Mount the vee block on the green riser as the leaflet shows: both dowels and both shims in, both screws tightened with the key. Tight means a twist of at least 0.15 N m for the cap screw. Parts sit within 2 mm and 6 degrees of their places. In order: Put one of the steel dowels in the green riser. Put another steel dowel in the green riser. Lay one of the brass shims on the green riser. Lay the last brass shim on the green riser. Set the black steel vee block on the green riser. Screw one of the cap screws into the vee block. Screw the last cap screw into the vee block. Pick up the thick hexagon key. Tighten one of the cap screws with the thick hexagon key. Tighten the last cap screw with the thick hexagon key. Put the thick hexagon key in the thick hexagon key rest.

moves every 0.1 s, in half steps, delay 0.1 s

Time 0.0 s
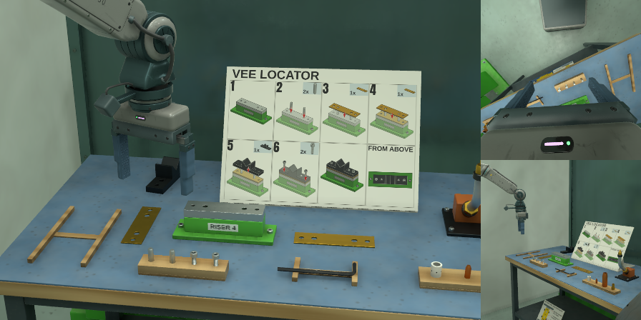C523 R461620508500600500414500550110e413518449

hold
B503500504
B509500516
B518501532
B527501548
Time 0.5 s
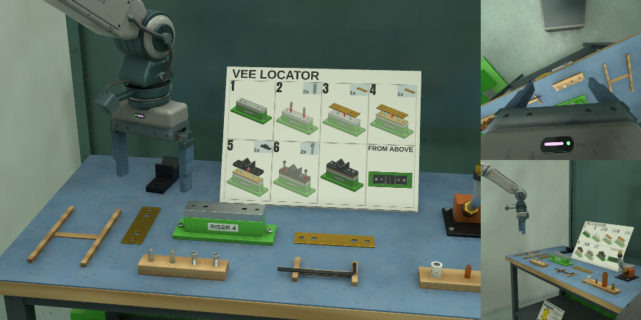C523 R460620512500600500412500548110e413518450

R499500504 B534502558
B539502565
B542503570
B542503570
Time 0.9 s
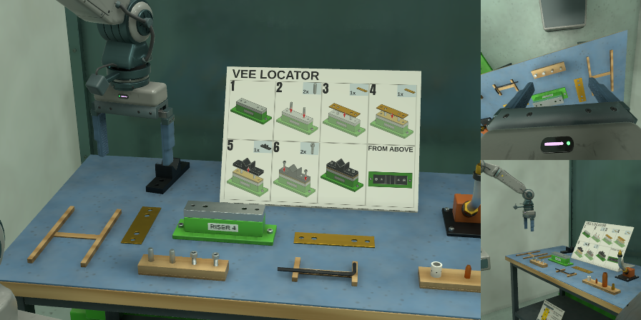C523 R448620537500600500405500531110e413518466

B540503567
R499500499 B536502559
B530502549
B522501536
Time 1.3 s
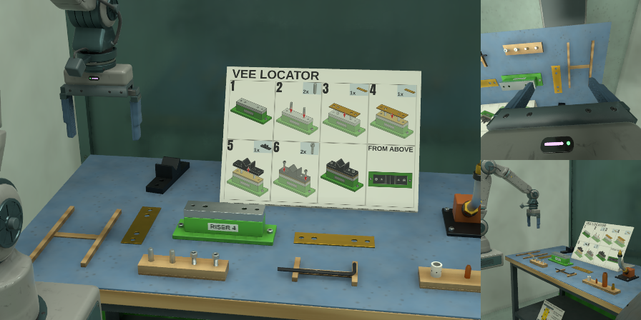C523 R431620561500600500401500512110e411518485

B513501521
R503498497
hold
hold
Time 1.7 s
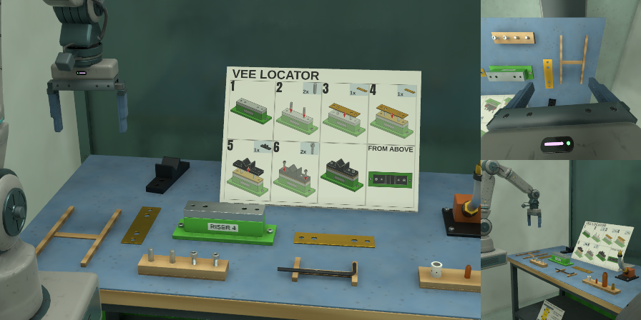C523 R426620567500600500400500506110e409518492

hold
hold
hold
R517512481500500500460 B500500500
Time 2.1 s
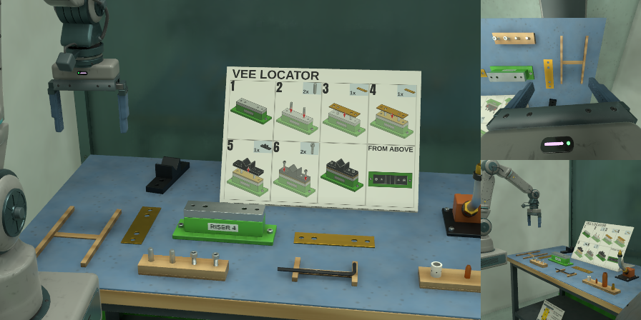C523 R426620567500600500400500507110e409518492

R536524463500500500460
R555538445500500500460
R566550433500500500460
R569562430500500500460
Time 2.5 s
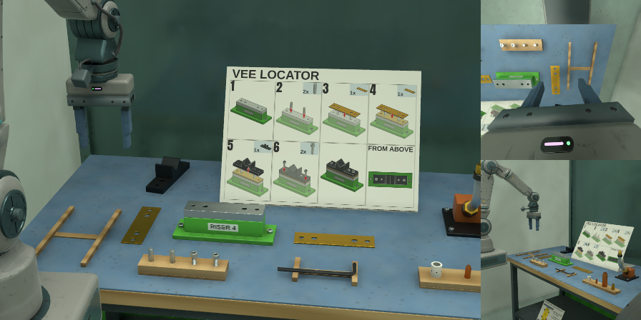C523 R435626558500600500400500506054e410518490

R564572434
R556584443
R547592451
R535594461
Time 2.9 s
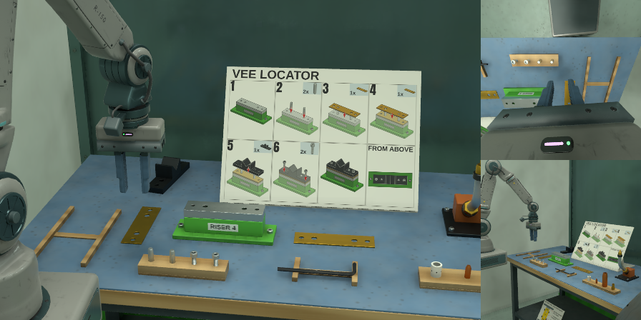C523 R449646543499600500400499506028e417520497

R524588473
R513570485
R508548494
R503522497
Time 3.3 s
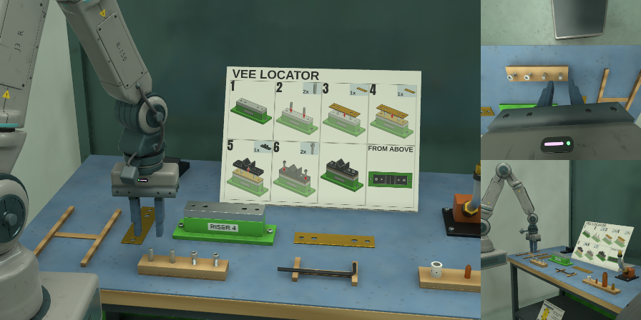C523 R453661540500600500400500507028e426526508

R499506499
hold
hold
R501514501
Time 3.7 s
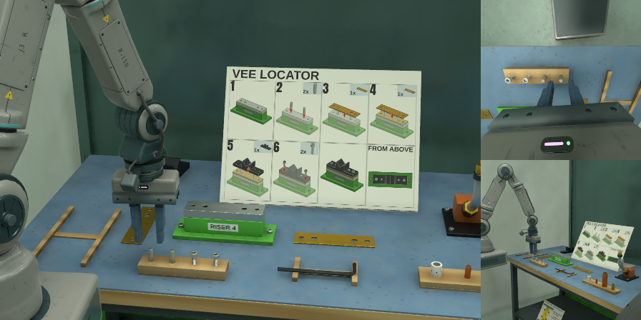C523 R453662540500600500400500507028e426526508

R500528500
R499536501
R500534500
R500522500
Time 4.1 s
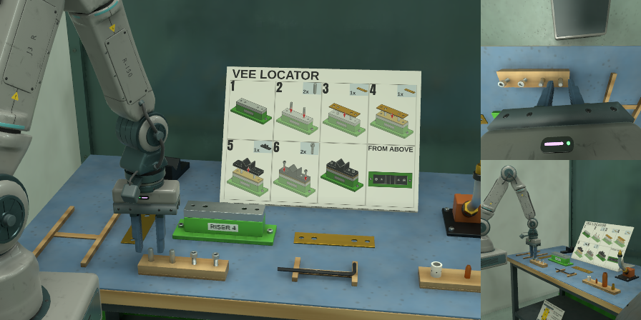C523 R453668540500600500400500507028e429529512

hold
hold
R500500500499500499472
hold
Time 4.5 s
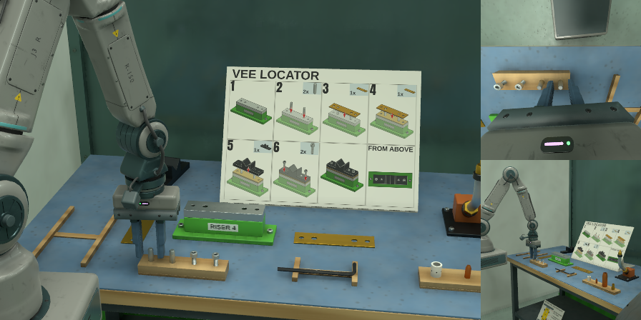C523 R453670540500600500400500507011e430530515

R500500500500500500500
hold
hold
hold
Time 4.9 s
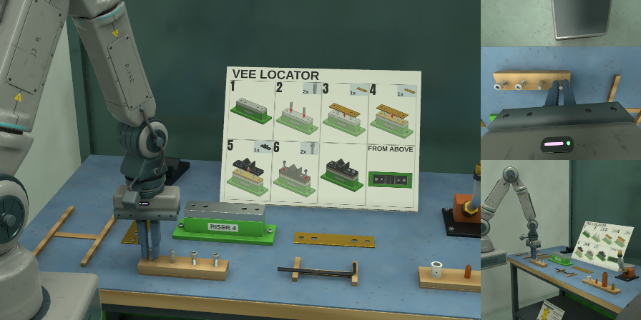C523 R453670540500600500400500507009e430530515

R500486500
R500472500
R500460500
R503452505
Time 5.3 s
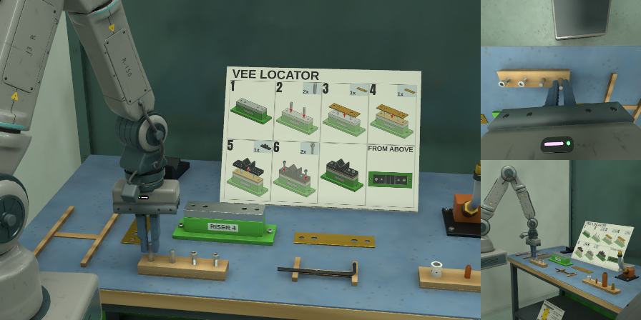C523 R453666540500600500400500507009e429529512

R521444530
R541442559
R560456586
R570476601
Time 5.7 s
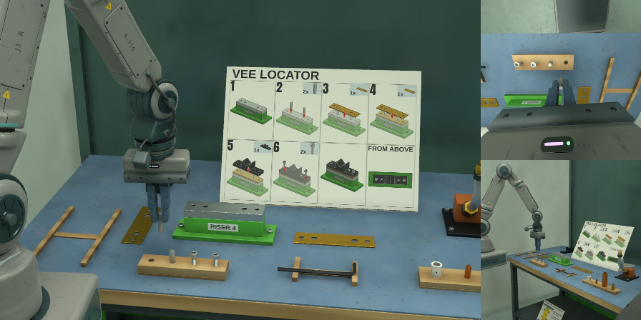C523 R459654549500600500400500507009e425525507

R572492602
R566500591
R550508570
R534512546
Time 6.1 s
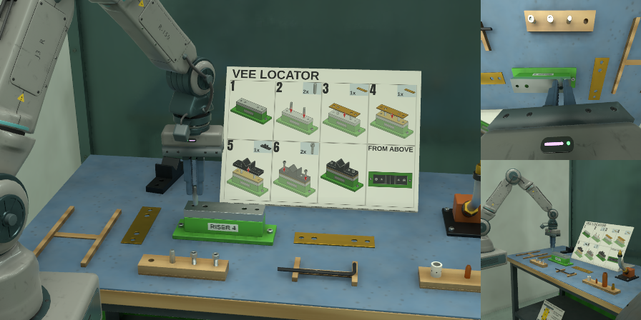C523 R474653571500600499400500507009e433535521

R515510522
R505502507
R500500500
hold
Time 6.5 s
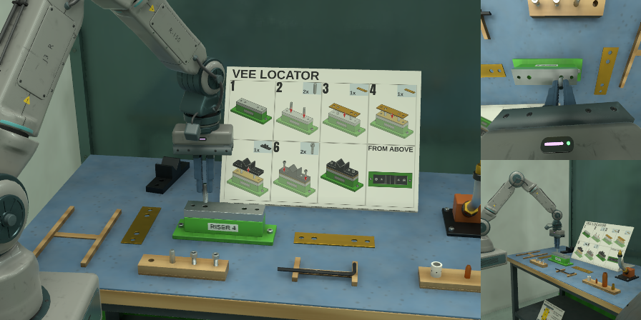C523 R477654574500600500400500507009e434537524

hold
R499500499
R499502499
R499506499
R499510499
R500512500
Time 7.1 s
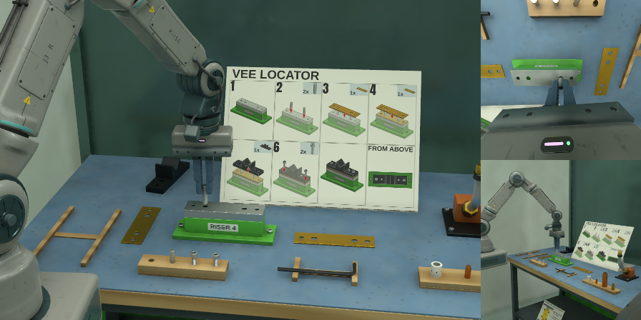C523 R476656574500600500400500507009e435538524

R500510500
R500510500
R500510500
R500512500
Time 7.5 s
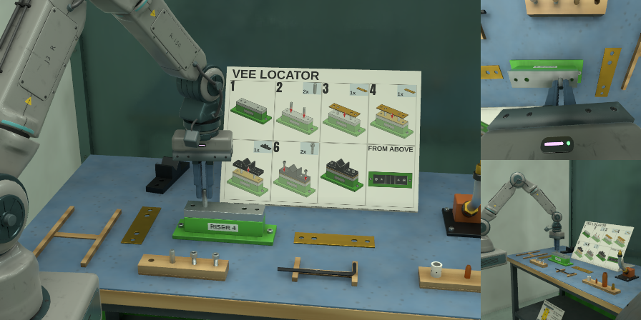C523 R476658574500600500400500507009e435538525

R500512500
R500510500
R500508500
R500506500
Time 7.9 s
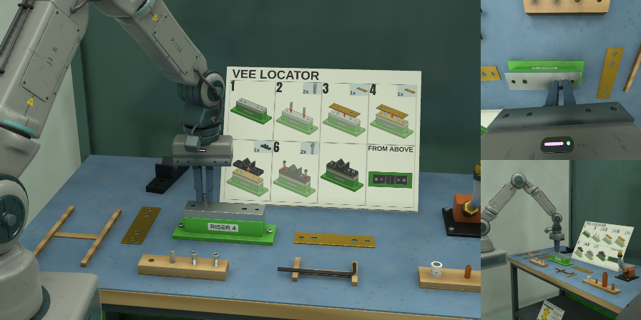C523 R476660574500600500400500507009e436540526

hold
hold
hold
R500498500500500500510
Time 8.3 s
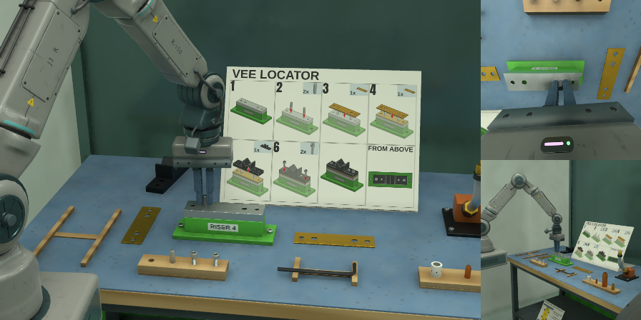C523 R476661574500600500400500507009e436540526

hold
hold
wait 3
R500478500
R498456496
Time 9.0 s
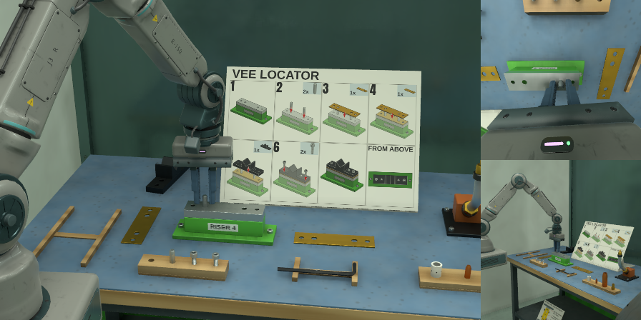C523 R476660574500600500400500507019e436539525

R490450475
R480462450500500500509
R471476425
R464490408
